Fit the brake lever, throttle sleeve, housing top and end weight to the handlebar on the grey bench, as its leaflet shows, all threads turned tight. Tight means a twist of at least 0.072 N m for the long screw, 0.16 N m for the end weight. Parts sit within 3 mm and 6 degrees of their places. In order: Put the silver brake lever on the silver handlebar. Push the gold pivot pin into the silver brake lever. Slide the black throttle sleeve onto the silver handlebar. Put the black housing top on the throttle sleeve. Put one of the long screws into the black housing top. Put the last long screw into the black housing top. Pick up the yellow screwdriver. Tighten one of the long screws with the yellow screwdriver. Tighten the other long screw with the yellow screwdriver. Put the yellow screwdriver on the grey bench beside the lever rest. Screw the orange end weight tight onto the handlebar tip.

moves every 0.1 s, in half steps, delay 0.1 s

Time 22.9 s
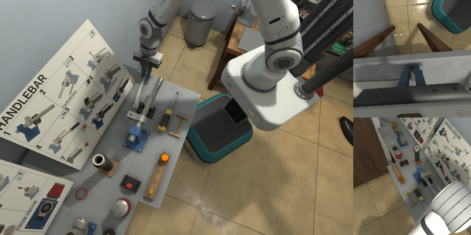C568 R490685369490596476593501464012e542549373

hold
hold
hold
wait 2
R500500500500500500514
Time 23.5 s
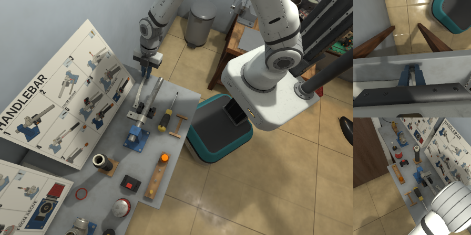C568 R490685369490597476593501464012e542549373

hold
hold
hold
hold
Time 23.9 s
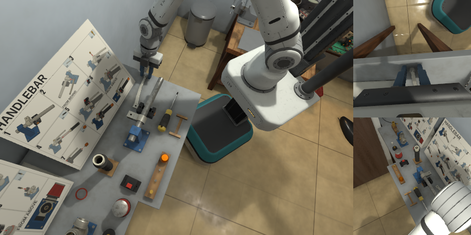C568 R490685369490597476593501464026e542549373

hold
R501478502
R501460504500498500508
R503460503499484504500
R501476502498466509500
